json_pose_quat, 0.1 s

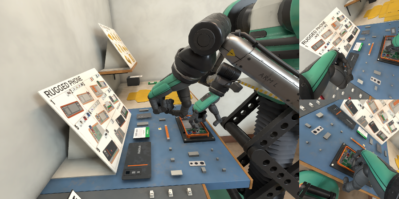R 255 14 27, -14 1 -99, 99 -5 -14, 35, tips 15 12 112, 15 81 112, 7 44 74, -10 40 66, -22 39 59. L 402 199 169, -10 -12 -99, -75 66 0, 0, tips 18 -39 106, 19 -51 107, 7 -44 68, -9 -41 61, -21 -40 55. Base. Camera 450 574 349, 3 -95 -32, -100 0 -8
{"right": {"position": [0.255, 0.014, 0.027], "rotation": [0.053, -0.722, -0.688, 0.045], "gripper": 0.035, "thumb": [0.015, 0.012, 0.112], "index": [0.015, 0.081, 0.112], "middle": [0.007, 0.044, 0.074], "ring": [-0.010, 0.040, 0.066], "little": [-0.022, 0.039, 0.059]}, "left": {"position": [0.402, 0.199, 0.169], "rotation": [0.071, 0.408, -0.910, 0.034], "gripper": 0.000, "thumb": [0.018, -0.039, 0.106], "index": [0.019, -0.051, 0.107], "middle": [0.007, -0.044, 0.068], "ring": [-0.009, -0.041, 0.061], "little": [-0.021, -0.040, 0.055]}, "base": [0.000, 0.000, 0.000]}

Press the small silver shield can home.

{"right": {"position": [0.254, 0.014, 0.018], "rotation": [0.053, -0.722, -0.688, 0.047], "thumb": [0.015, 0.013, 0.111], "ring": [-0.010, 0.040, 0.065], "little": [-0.021, 0.039, 0.059]}, "left": {"thumb": [0.018, -0.041, 0.105], "index": [0.019, -0.049, 0.107], "middle": [0.006, -0.044, 0.069], "ring": [-0.010, -0.041, 0.061]}}
